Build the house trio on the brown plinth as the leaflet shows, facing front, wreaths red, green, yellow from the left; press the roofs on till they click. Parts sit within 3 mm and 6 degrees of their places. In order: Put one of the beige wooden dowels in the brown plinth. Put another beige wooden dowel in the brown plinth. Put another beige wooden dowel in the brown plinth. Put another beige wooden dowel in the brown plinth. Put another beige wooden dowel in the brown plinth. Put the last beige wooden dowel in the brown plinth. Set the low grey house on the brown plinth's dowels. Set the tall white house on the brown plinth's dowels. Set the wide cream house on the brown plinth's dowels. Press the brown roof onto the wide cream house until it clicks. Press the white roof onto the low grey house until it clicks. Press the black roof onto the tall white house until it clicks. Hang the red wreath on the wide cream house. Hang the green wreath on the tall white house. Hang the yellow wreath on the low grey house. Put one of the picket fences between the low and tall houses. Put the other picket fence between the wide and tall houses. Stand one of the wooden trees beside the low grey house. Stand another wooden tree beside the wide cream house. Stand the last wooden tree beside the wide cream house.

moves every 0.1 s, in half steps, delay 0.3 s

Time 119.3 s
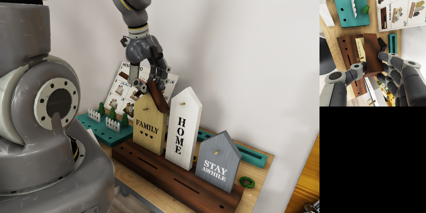C522 R500548419521593530571464561029t500476675i530522677m500528679r470522677e462428320

R505500506500498500500m500478491r500492499
R502502506495492504500
R499504506490486507500
R500506503486480511500
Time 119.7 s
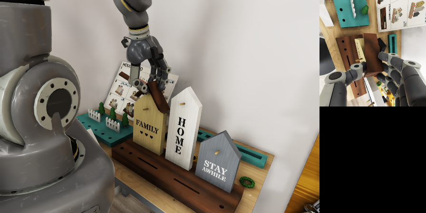C522 R501548421521593530570464562029t500476675i530522677m500528679r470523677e462428322

R499508498486480511500
R501514494490486507500
R504516492494494502500
R501514494495500496500
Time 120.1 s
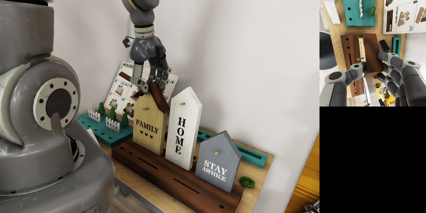C522 R501549421512597523563475573029t500476675i530521678m500528679r470522677e465428327

R497512500494502492500
R497508502495502494500
R498502501
hold
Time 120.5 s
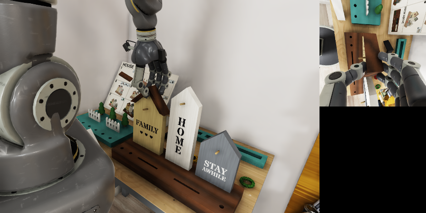C522 R501553420514597519561477576029t500476675i530521678m500528679r470522677e466429330

hold
hold
R498506501
R498510501
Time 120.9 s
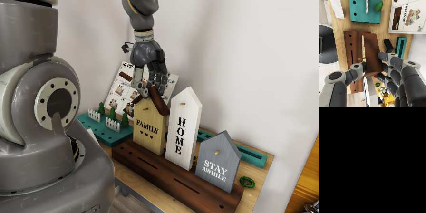C522 R501553420515597518561477576029t500476675i530521678m500528679r470522677e466429331

R497514500
R497520500
R499522498i500490496m500477490r500493498
R497524500t500525490i500488496m500484495r500489497
R497524500
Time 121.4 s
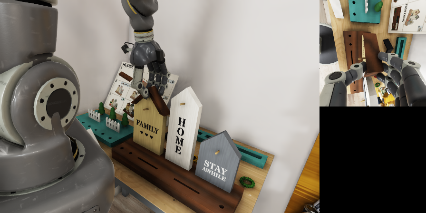C522 R501553420515597519561476575029t500476675i530521677m500528679r470522677e466429331

R497522500
R497510500
R497500500
R498498501
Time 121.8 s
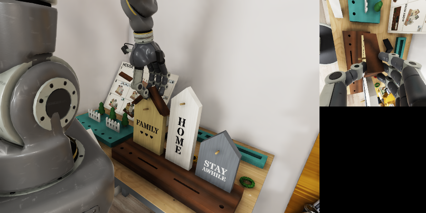C522 R501553420516597519561475575029t500477675i530523677m500529679r470523677e466429331

hold
hold
Rt500516494i500492498m500489497r500493498
Rt500504499i500498500m500497500r500498500
